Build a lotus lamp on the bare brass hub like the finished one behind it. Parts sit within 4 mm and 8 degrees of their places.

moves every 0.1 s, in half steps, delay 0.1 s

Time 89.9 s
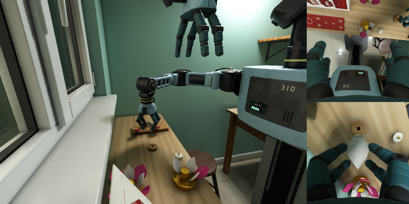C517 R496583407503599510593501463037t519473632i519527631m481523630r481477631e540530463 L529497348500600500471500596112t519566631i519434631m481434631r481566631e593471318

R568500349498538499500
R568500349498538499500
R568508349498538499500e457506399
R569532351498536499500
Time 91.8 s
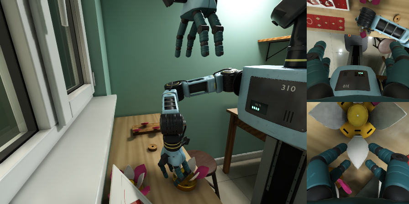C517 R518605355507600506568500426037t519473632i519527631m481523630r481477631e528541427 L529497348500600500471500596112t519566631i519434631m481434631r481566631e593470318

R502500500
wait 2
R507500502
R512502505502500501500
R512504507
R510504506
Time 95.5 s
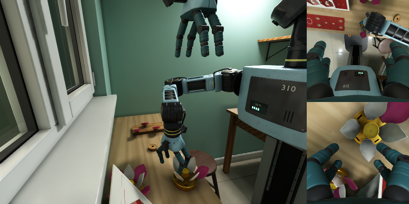C517 R517593370504600505577500436067t519458631i519542631m481541631r481459631e531535446 L529497347500600500471500596112t519566631i519434631m481434631r481566631e593470318

R477464660498454500500
R476486662500454500500
R476496662500452500500
R478498662500452500500
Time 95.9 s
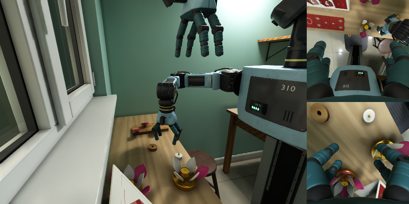C517 R514587395502600504590500457067t519458631i519542631m481541631r481459631e540532464 L529497348500600500471500596112t519566631i519434631m481434631r481566631e593471318

R478500662498452500500
R476500664498454500500
R476504664498454500500
R476510664498454500500
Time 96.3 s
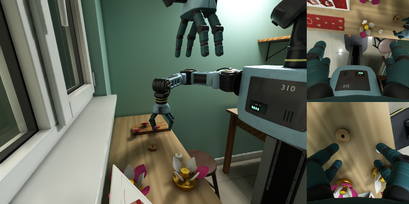C517 R509587426501600502599500487067t519458631i519542631m481541631r481459631e563530483 L529497348500600500471500596112t519566631i519434631m481434631r481566631e593470317

R479532658498454500500
R478564647498458500500
R482578622500466500500
R490570585500476502500
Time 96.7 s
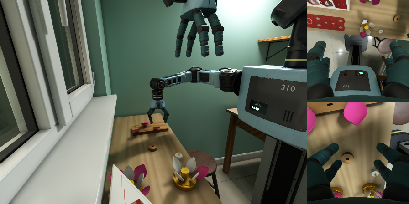C517 R505594453501600499599499514068t519458631i519542631m481541631r481459631e573528487 L529497348500600500471500596112t519566631i519434631m481434631r481566631e593471317

R495546548
R499522523502494501500
hold
hold
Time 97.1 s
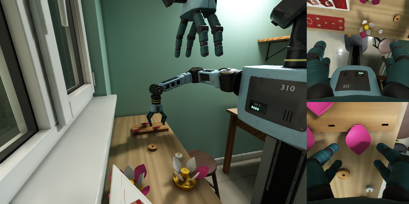C517 R504602462501600500598500522068t519458631i519542631m481541631r481459631e574528488 L529497348500600500471500596112t519566631i519434631m481434631r481566631e593470317

hold
R504510499
R504520499500500502500
R504534499
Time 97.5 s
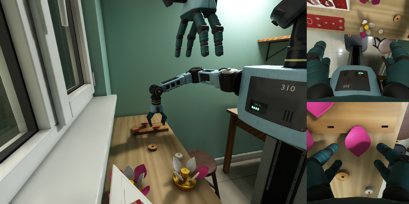C517 R504603462501600500598499522068t519458631i519542631m481541631r481459631e574528488 L529497348500600500471500596112t519566631i519434631m481434631r481566631e593471317

R504540499
R504538499
R501528498
R501516498
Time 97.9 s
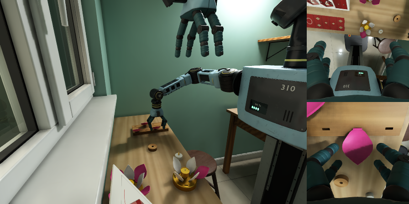C517 R504610462500600500598500522068t519458631i519542631m481541631r481459631e572529487 L529497348500600500471500596112t519566631i519434631m481434631r481566631e593471317

hold
hold
hold
Rt500506500i500494500m500493500r500506500
Rt500512500i500488500m500487500r500512500
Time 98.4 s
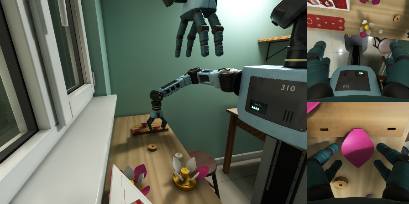C517 R504611462500600500598500522066t519459631i519541631m481540631r481459631e572530487 L529497348500600500471500596112t519566631i519434631m481434631r481566631e593470317

Rt500512500i500488500r500512500
Rt500502500i500496500m500496500r500504500
hold
hold
R504478499t500503500i500494500m500498500r500502500
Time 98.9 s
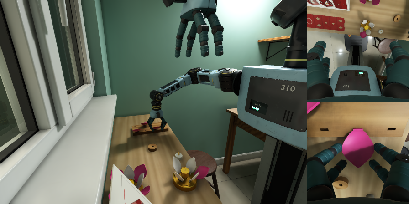C517 R504611462500600500598500522055t519464631i519536631m481531631r481468631e572529487 L529497348500600500471500596112t519566631i519434631m481434631r481566631e593470317

R503456497500498500500t500504500m500498500
R505428488500490500500
R513416476500474500500
R523432451500444500500
